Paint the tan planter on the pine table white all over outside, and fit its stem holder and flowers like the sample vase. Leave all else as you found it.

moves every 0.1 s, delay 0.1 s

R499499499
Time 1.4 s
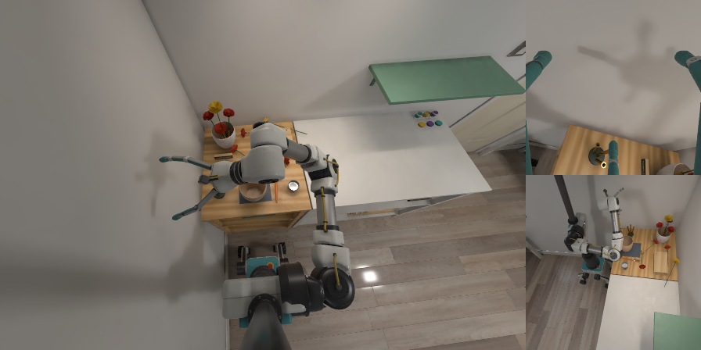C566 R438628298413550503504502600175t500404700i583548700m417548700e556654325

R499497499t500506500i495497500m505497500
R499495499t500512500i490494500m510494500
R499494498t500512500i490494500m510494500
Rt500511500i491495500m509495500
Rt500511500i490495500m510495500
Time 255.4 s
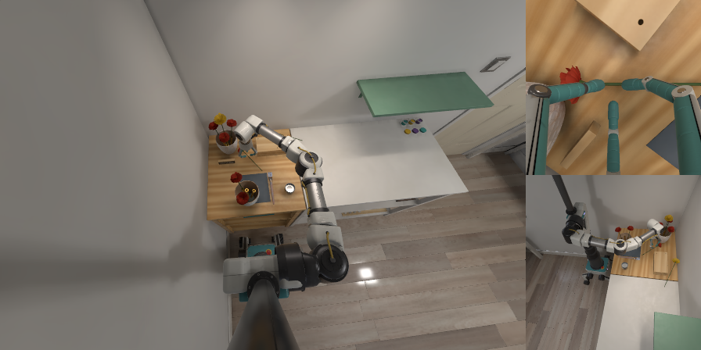C566 R473750402499599517522517404027t500480700i517510699m483510699e547670339

R498524503
R498521502
R499512501
hold
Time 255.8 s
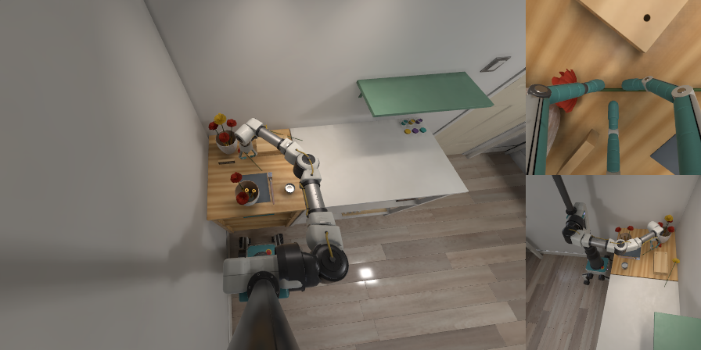C566 R473757403499599517522517404027t500480700i517510699m483510699e545673338

hold
hold
hold
hold
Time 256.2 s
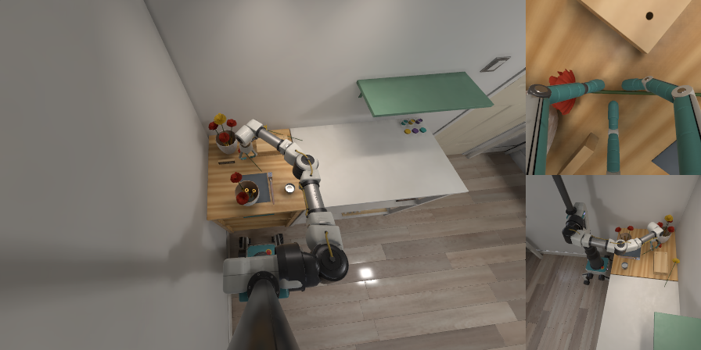C566 R472759403499599517522517404027t500480700i517510699m483510699e544674338

Rm510494500
Rm514492498
Rm515492497
hold
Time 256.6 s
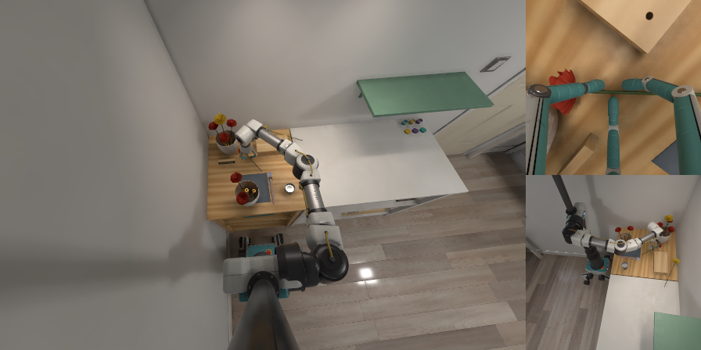C566 R472759403499599517522517404021t500480700i517510699m491505699e544674338

Rm507496497
Rm509494496
Rm512492494
Ri498501500m513492493
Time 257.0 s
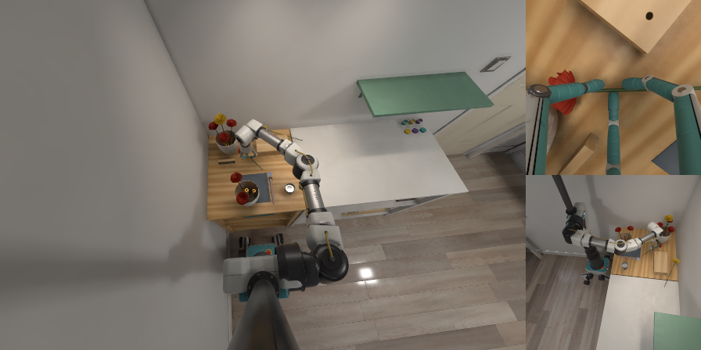C566 R473759403499599517522517404017t500479700i519509699m497502697e544674338

Rm514491492
hold
hold
R502492496
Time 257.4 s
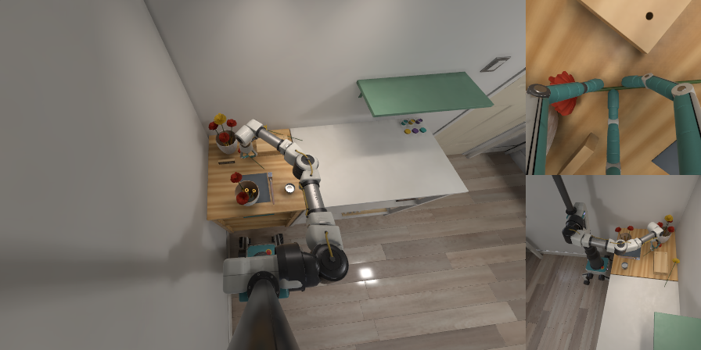C566 R473759403499599517522517404017t500478700i521508700m500500695e544674338

R506483492499499501500
R510469486496494505500
R513459481493488511500
R512452479490481518500
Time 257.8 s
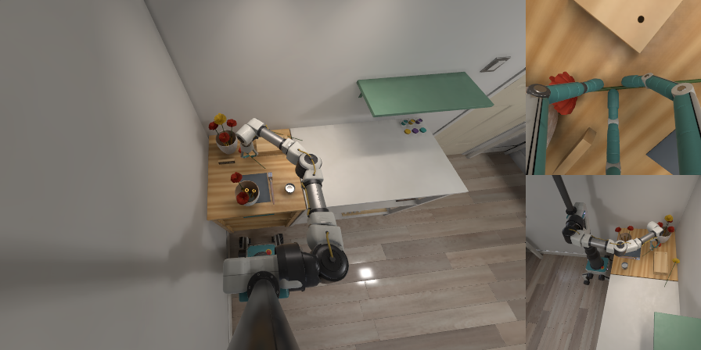C566 R474755401497599516524516404017t500478700i521507700m501499695e549672338

R511450479488477522500
R509451481488475525500
R507452483489475527500
R508454485490475529500
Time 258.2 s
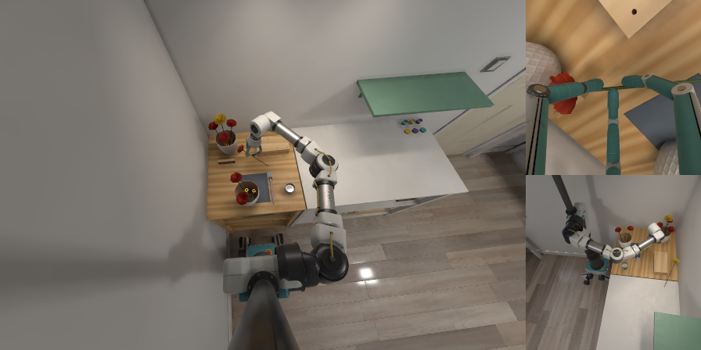C566 R476738393472596499543512411018t500478700i521507700m501499695e565672337

R508455486492476530500
R509457486493477531500
R510458487495478532500
R512459488496480533500
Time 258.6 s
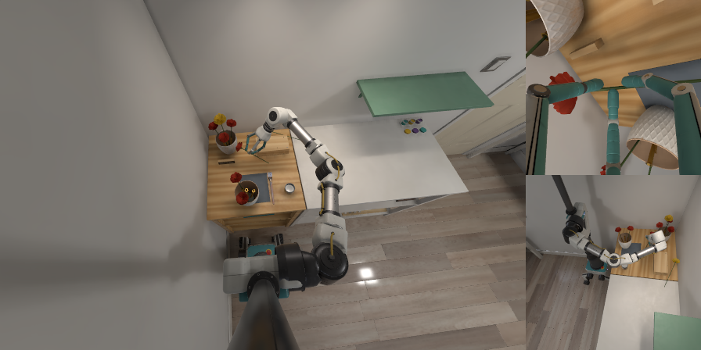C566 R477722387444580478562522424018t500478700i521507700m501499695e572678334

R514460488497481534500
R515461487498483535500
R516463486499485536500
R515468486500488533500
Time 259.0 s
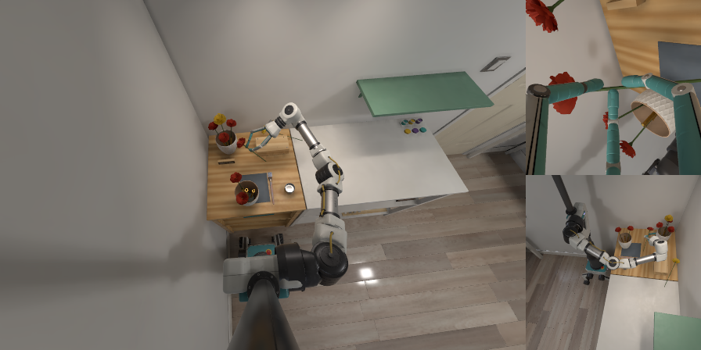C566 R480706382425552460564545438018t500478700i521507700m501499695e573684331

R514474486500491529500
R510480487500493522500
R506486490500495516500
R503491493500497509500
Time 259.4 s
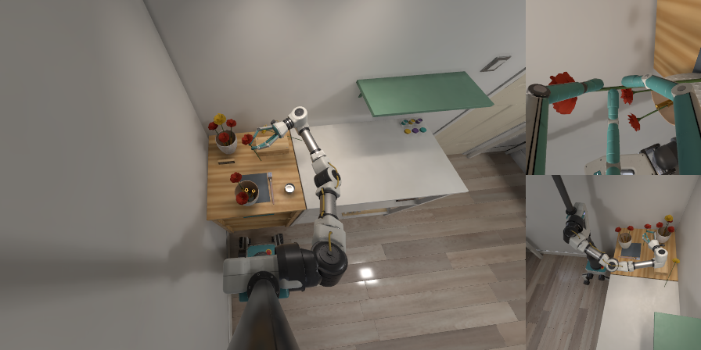C566 R485695377417523450551566445018t500478700i521507700m501499695e573692329

hold
hold
hold
hold
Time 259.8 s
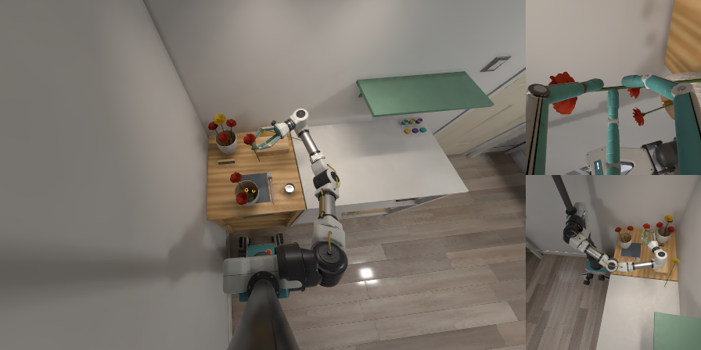C566 R486692376416516448547570446018t500478700i521507700m501499695e572694328

R499499499500500500500
R499498498
R499494495500500501500
R501489489500499503500
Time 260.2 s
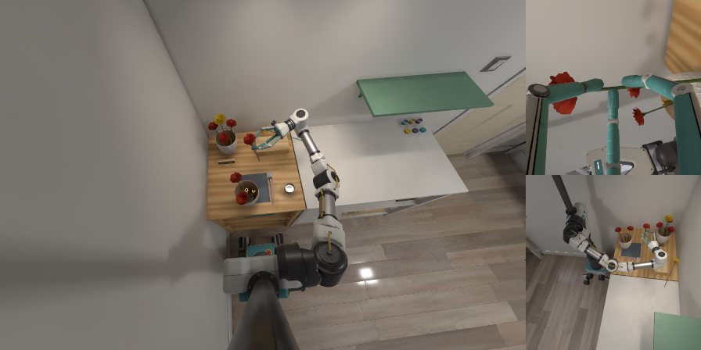C566 R486692376416516448547570446018t500478700i521507700m501499695e572694328

R503482478500499506500
R506477467499498509500
R509479452499498514500
R512484440499497518500
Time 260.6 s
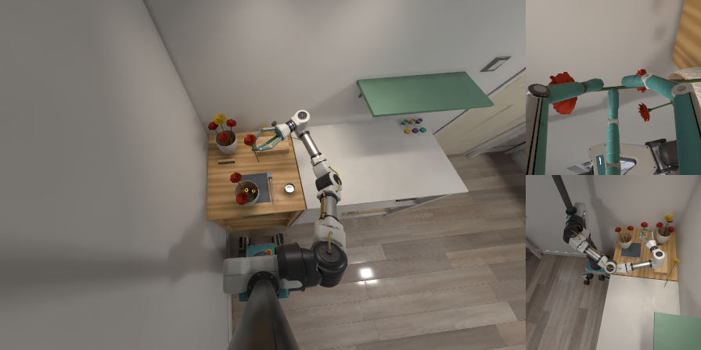C566 R487687370416511447544572447018t500478700i521507700m501499695e577697325

R513499433498497520500
R513511432498497521500
R511526441498498519500
R509534454498499516500
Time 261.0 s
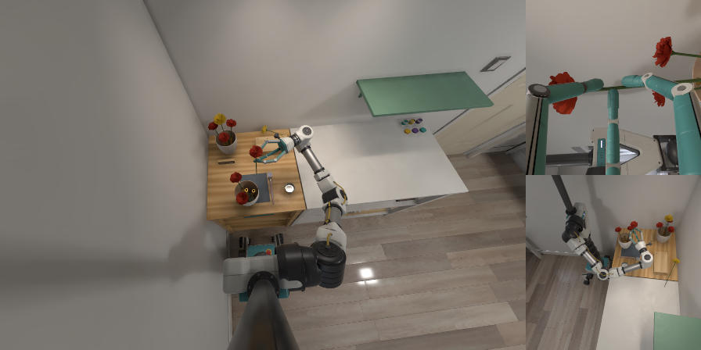C566 R492684349417492444529580447018t500478700i521507700m501499695e586713310

R506533469499499511500
R503527480499499507500
R501515489500499504500
hold
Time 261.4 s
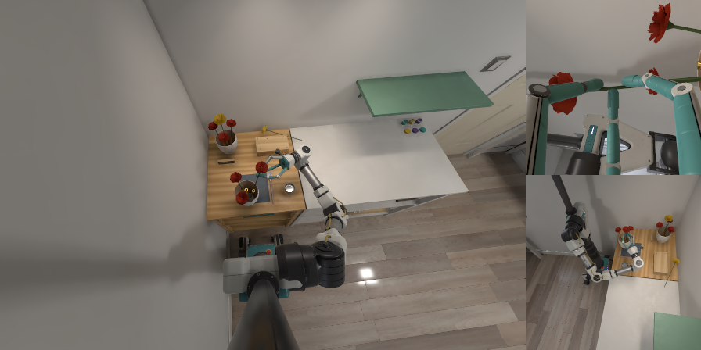C565 R495694337420479444516582445018t500478700i522507700m501499695e588725296

R499501498
hold
hold
hold
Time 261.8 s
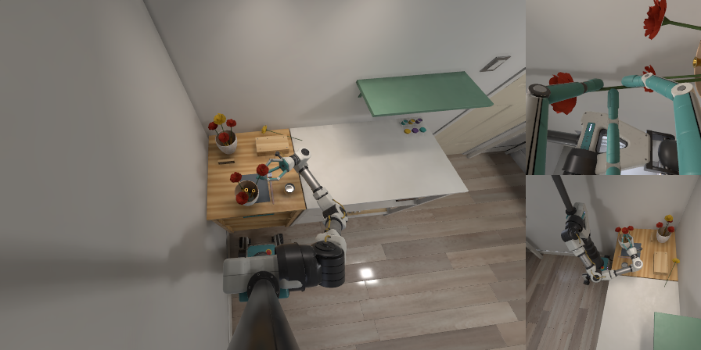C565 R495696335420477444515582445018t500478700i522507700m501499694e588726295

R498504498
R497508498
R496512497
R496512498
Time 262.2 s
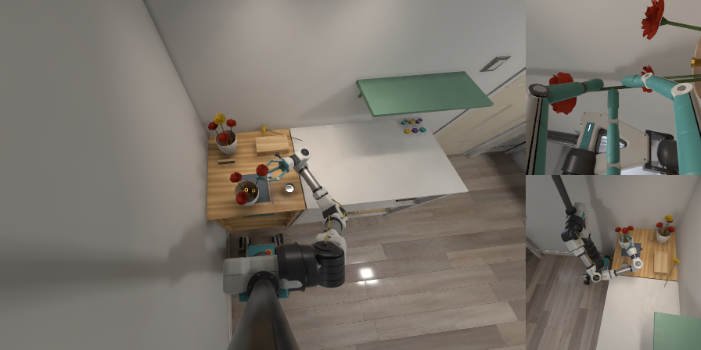C565 R495697335420477444515582445018t500478700i522507700m501499694e588726294

R496512498
R496512498
R495514497
R495517497
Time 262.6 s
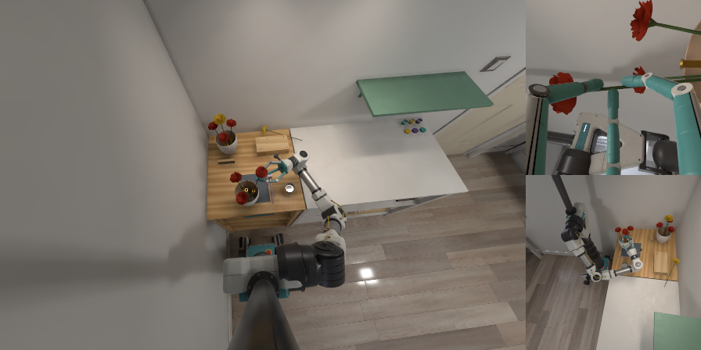C565 R494701335420477444515582445018t500478700i522507700m501499694e587727294

R494523497
R493527497
R493526497
R494520497
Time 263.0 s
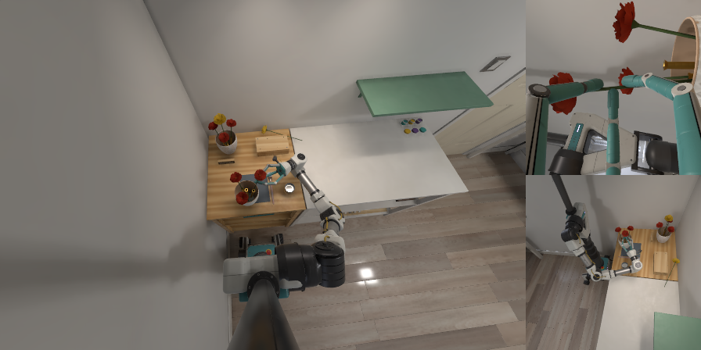C565 R492709334420477444515582445018t500478700i522507700m501499694e585729292

R496512497
hold
hold
hold
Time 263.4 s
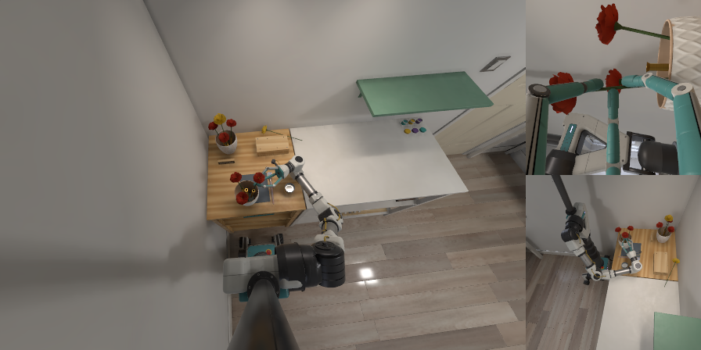C565 R491715334421477444515582445018t500478700i522507700m501499694e583731292

hold
Rt500501500i498501500m499501501
Rt500499500i500501500m500500501
Ri501501500m500500499
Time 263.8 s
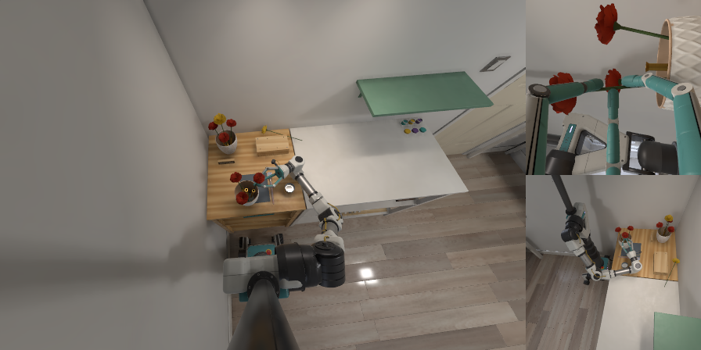C565 R491715334420477444515582445018t500478700i522507700m501500695e584730292

Rt500498500i502501500m500500499
Rt500498500i502502500m499500499
Rt500497500i503502500m498501500
Rt500493499i505506499m486508502
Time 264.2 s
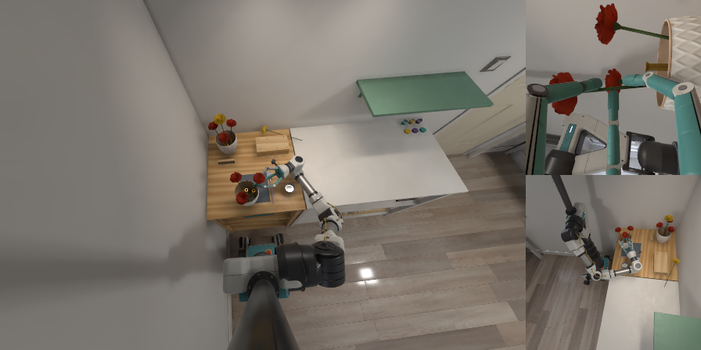C565 R491715334420477444515582445021t500476700i524508700m499501695e584730292

Rt500489500i508508500m476514504
Rt500487500i509509500m475515504
Ri505505500m483510502
Ri501502500
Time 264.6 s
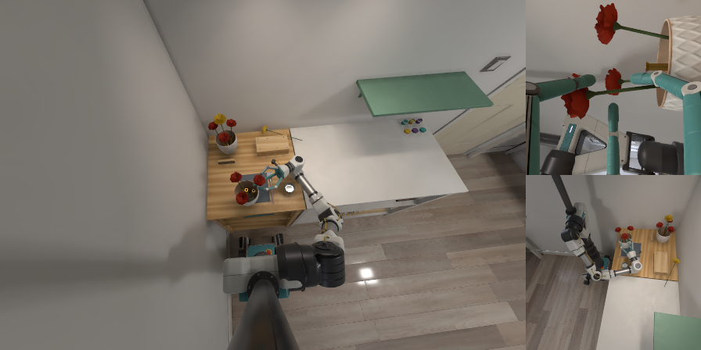C565 R491715334420477444515582445054t500464700i532517700m476514699e584730292

hold
hold
R499499500
R500499500
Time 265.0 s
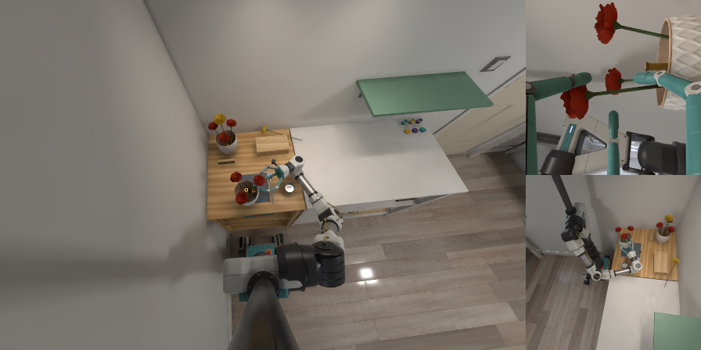C565 R491715334420477444515582445064t500460700i533519700m468519699e584730292

R501499501
R506501506500500499500t500501499
R513503514501501497500
R518506530502505491500t500501500
